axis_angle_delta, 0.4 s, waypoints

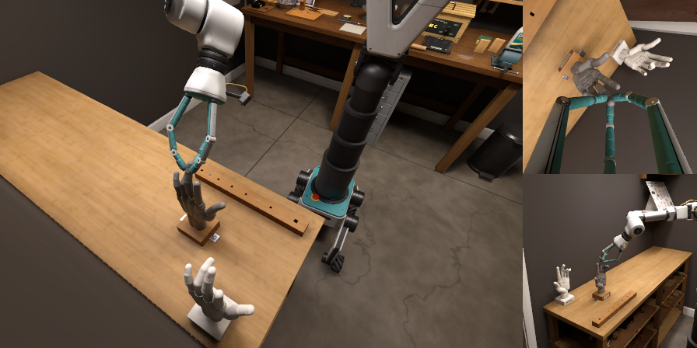R 609 -306 257, 66 6 -75, 75 4 66, 10, tips 0 -11 199, 10 5 199, -9 6 199. Base. Camera 871 -26 653, -60 -25 -76, -43 90 3

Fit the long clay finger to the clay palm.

position: -0.1 -0.1 -0.6; rotation: 0.57 -0.13 -0.81 0.5; gripper: 0.7; thumb: 0.0 1.5 -0.5; index: -2.1 -1.4 -1.0; middle: 2.0 -1.1 -0.9
base: 0.0 0.1 0.0
